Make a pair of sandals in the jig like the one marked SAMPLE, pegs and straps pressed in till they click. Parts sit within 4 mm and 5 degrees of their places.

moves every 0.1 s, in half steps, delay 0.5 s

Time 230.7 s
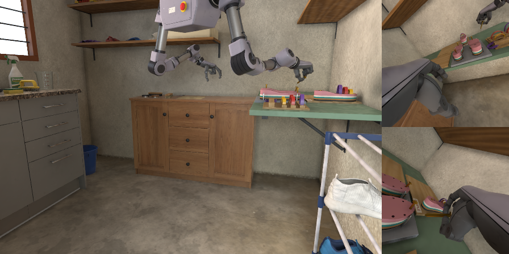C513 R659511609547585522570449550000t515535608i521554609m505544568r489541561l473539555e557491535 L541511699525596487404523487074t515498625i525409626m505409625r489460566l473462559e449493651

R477502546487474475500t501503499m500501498r500501498
R479502545487474475500t501504499i500496498r500501498l500501498
R479500545485474475500t501504498m500500497r500501497
R479500545485474475500m500500497l500501498
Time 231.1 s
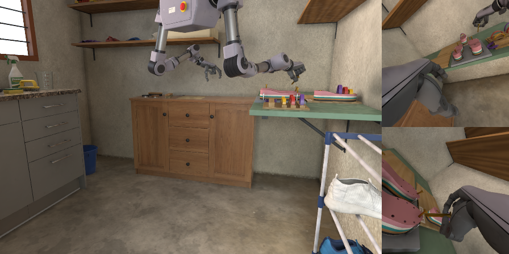C513 R655511619559577524548443566000t515535608i521554609m505544568r489541561l473539555e551494544 L541511699525596487404523487074t515498625i525409626m505409625r489460566l473462559e449493651

R479502545485474475500t501505498i500495498r500501498l500501498
R479504545485474475500m500501498
R479502545485474473500
R481502544485474473500
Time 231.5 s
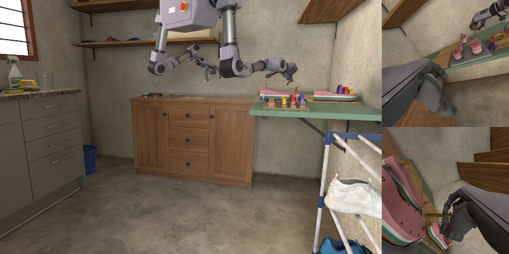C513 R650512629568568528524444579000t516536608i521554609m505544566r488542559l473539554e547495550 L541511699525596487404523487074t515498625i525409626m505409625r489460566l473462559e449493651

R480504542485474475500
R482502542488474477500
R486502534490478482500
R491502522492486488500
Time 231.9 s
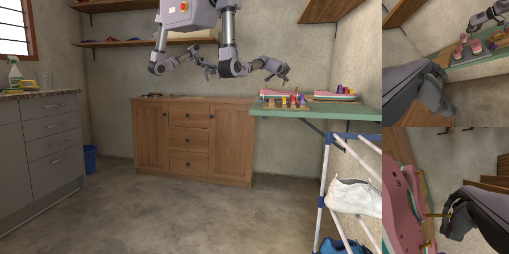C513 R645511641575556535494452588000t515536608i521553609m505545563r488543556l472540551e546496556 L541511699525596487404523487074t515498625i525409626m505409625r489460566l473462559e449493651

R496500512496492493500t501504499i500496498
Rt501502500i500498499m500499501r500499501l500500501
Rt501502499m500499503r500499502l500499502
Rm500499504r500499503
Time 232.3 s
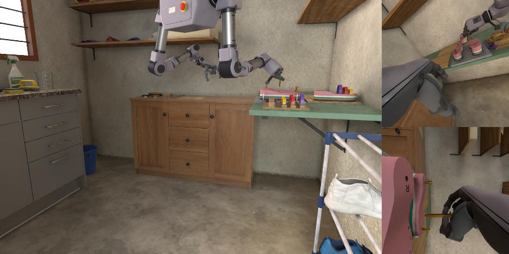C513 R642512650577547543472463589000t515536608i521553610m505545563r488543556l472540551e547496559 L541511699525596487404523487074t515498625i525409626m505409625r489460566l473462559e449493651

Rl500499502 B500501499
B498509494
B493522484
B489537473
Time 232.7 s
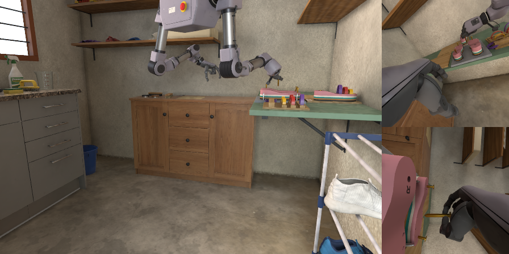C513 R640512653576544547464469588000t515535608i521553610m505545563r488542557l472540552e549496561 L541511699525596487404523487074t515498625i525409626m505409625r489460566l473462559e449493651

B486547465
B485551463
B485549464
B488540471
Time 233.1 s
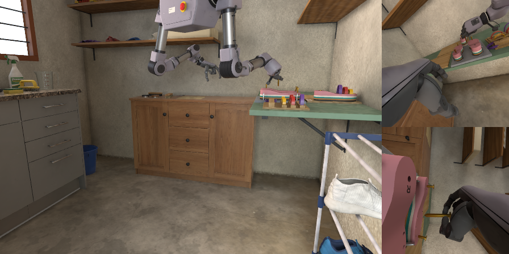C513 R640511652577544546465469588000t515535608i521553610m505544567r488542559l473539554e544496562 L541511699525596487403523488074t515498625i525409626m505409625r489460566l473462559e446493654

B492526480
B497511491
hold
hold
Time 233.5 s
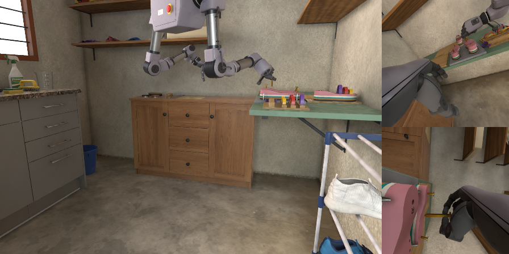C513 R626512649581544538474468591000t515535608i521553610m505544567r488542559l473539554e522496569 L533511706523596484403523498074t515498625i525409626m505409625r489460566l473462559e434493672

R500500500
hold
hold
hold
